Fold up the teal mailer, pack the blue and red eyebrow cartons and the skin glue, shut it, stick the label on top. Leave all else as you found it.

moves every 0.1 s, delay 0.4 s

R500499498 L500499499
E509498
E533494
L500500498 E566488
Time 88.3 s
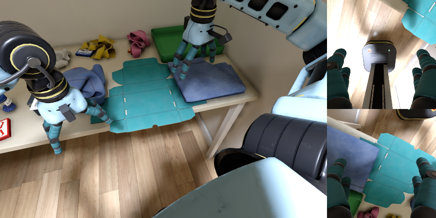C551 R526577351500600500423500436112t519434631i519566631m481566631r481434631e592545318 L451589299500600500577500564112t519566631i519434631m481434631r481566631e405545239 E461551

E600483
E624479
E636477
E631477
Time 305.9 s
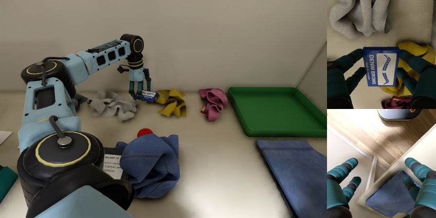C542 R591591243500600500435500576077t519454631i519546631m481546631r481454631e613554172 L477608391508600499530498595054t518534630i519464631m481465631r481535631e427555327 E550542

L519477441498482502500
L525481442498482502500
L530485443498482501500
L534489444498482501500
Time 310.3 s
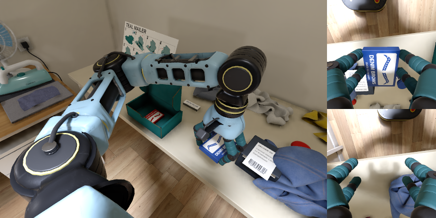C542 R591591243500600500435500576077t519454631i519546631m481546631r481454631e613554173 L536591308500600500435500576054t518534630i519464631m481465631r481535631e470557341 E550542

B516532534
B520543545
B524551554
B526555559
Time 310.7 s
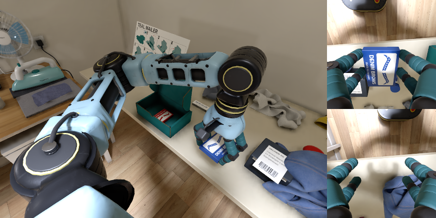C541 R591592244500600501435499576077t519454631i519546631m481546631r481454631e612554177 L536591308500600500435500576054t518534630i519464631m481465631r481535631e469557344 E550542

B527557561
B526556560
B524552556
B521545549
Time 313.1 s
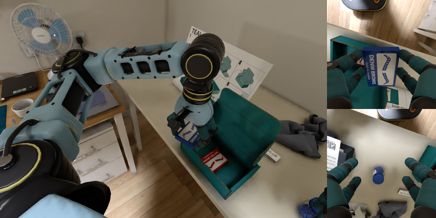C545 R581590270500600500415500552077t519454631i519546631m481546631r481454631e623553209 L509589314500600500415500552054t518534630i519464631m481465631r481535631e436555326 E532545

hold
hold
hold
hold
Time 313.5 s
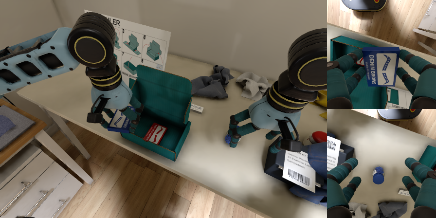C549 R552588301500600500400500507077t519454631i519546631m481546631r481454631e618551266 L468588308500600500400500508054t518534630i519464631m481465631r481535631e398553286 E505549

hold
hold
R497503519501489501500t499510500i500492500m500492500r500509500 L514510511502506500500
R495506540503478502500t499513500i500488500m500488500r500513500 L528521523503512499500
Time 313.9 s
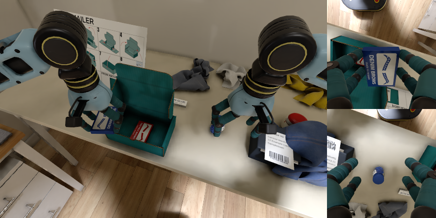C550 R548588303500600500400500503077t519454631i519546631m481546631r481454631e616551272 L464587306500600500400500503054t518534630i519464631m481465631r481535631e395553280 E502550

R493509556504469503500t500513500i500488500m500488500r500512500 L538532532505517499500
R493511562505466503500t500505500i500495500m500495500r500505500 L539538533505518499500
R491511561505466503500t500503500i500495500m500495500r500505500 L532546526506517499500
R490511560506466503500t500502500 L524553518506515498500
R486514558506466503500t500506500i500491499m500491499r500509499e470503524 L515559510505511498500
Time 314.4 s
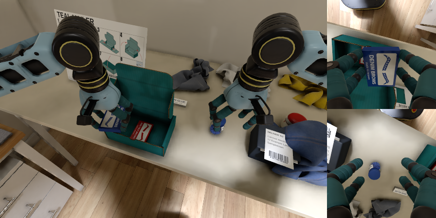C550 R547590314498600501401498483055t518466631i519537631m481537631r481464631e612552276 L471593313500600502401500514054t518534630i519464631m481465631r481535631e401555286 E502550

R481518556507466503500t500502500i500497500m500497500r500503500 L509560506
R476522553507465503500t500499500i500499500m500499500r500499500 L504548502
R472525550507465503500i500502500m500502500 L502533500
R469529546506466503500 L500517499
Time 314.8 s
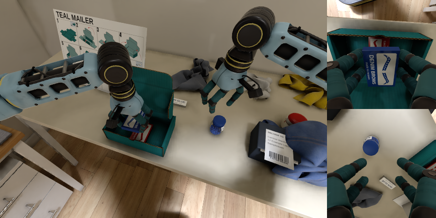C550 R543594334493600503416496446045t518470631i519531631m481531631r481470631e604554283 L480610320502600507405500531054t518534630i519464631m481465631r481535631e408563290 E502550

R467532541506467503500 L500509499t500493500i500513498m500513498r500488498
R464537533506474502500 L500504499t500498500i500504500m500504500r500496500
R465540524505482502500 L500501499500500500500t500501500i500499500m500499500r500501500
R474530514504490501500 Lt500503500i500497500m500497500r500503500
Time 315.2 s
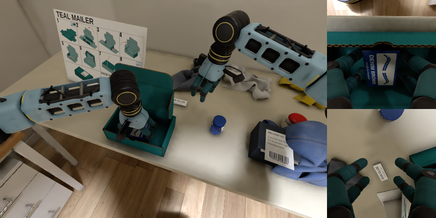C550 R535602352487599504445496417045t518469631i519531631m481531631r481469631e590557291 L481623321503600508406500533054t518534630i519464631m481465631r481535631e408568289 E502550

Lt500505500i500495500m500495500r500505500
L501499499t500511500i500489500m500489500r500511500
R499501499501500500500 Lt500509500i500492500m500492500r500509500
Lt500505500i500496500r500505500
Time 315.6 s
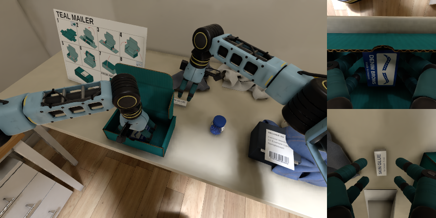C550 R524614361484599504467499406046t518469631i519531631m481531631r481469631e575561295 L481624321503600508406500533058t518536631i519462631m481463631r481537631e409569288 E502550

R500500499 Lm500499500
hold
hold
R496513500 L499478499e498488502
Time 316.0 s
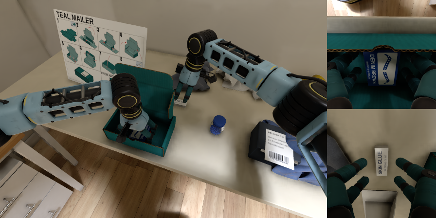C550 R522616362484598505468500405046t518469631i519531631m481531631r481469631e574562295 L481624321503600508406500533076t518546631i519454631m481454631r481546631e409569289 E502550

R493526502 L496456498
R493532501 L486443497
R496528500 L473444494
R499520499 L459451494
R500513499t500505500i500494500m500494500r500506500 L450458494
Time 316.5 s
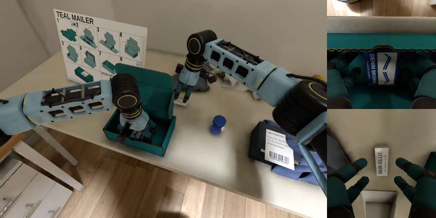C550 R521618362484598505468500405046t518469631i519531631m481531631r481469631e572564295 L481621321503600508406500533076t518546631i519454631m481454631r481546631e408566289 E502550

Rt500511500i500488500m500488500r500512500 L443466498
Rt500512500i500488500m500488500r500512500 L440473503
Rt500502499i500496499m500496499r500504499 L437477508
Rt500505499i500491498m500492498r500508498 L437480511
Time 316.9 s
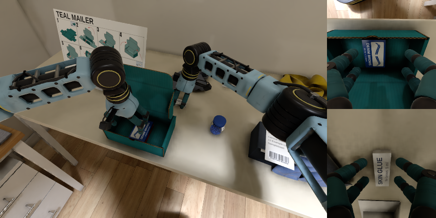C550 R520627363484598505468500405046t518469631i519531631m481531631r481469631e570567295 L472603320503600509406500533076t518546631i519454631m481454631r481546631e399559283 E502550

Rt500508497i500486495m500486495r500513495 L436481513
Rt500509497i500485495r500514495 L440483512
Rm500487496r500513496 L457488509
Rt500508498m500487496r500513496
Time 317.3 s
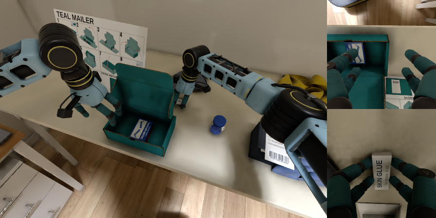C550 R520628363484599505468500405028t518478631i519522631m481522631r481478631e570567295 L452594321504600509406501533076t518546631i519454631m481454631r481546631e388555271 E502550

Ri500486495m500486495 L493497501
Rt500509498
hold
hold
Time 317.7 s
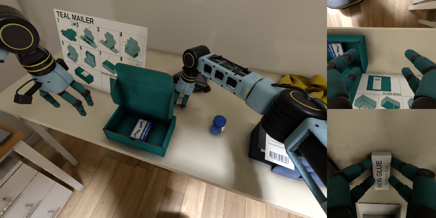C550 R520628363484598506468500405025t518480630i519520630m481520630r481480630e570567295 L434589325504600508406501533076t518546631i519454631m481454631r481546631e384554264 E502550

R508480495e512490500
R516460491500501500500e525483499
R527449483500505500500t500509497i500485495m500490497r500510497e541479495
R534450476500511500500e549480490
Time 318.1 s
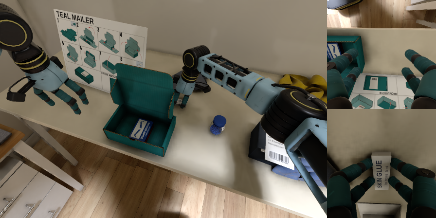C550 R520628363484598506468500405025t518480630i519520630m481520630r481480630e570567295 L433588325503600508406500533076t518546631i519454631m481454631r481546631e384554264 E502550

R539456468499519500500 Le500498501
R539462461499527501500
R532469452499532501500
R522476444499534501500r500508497
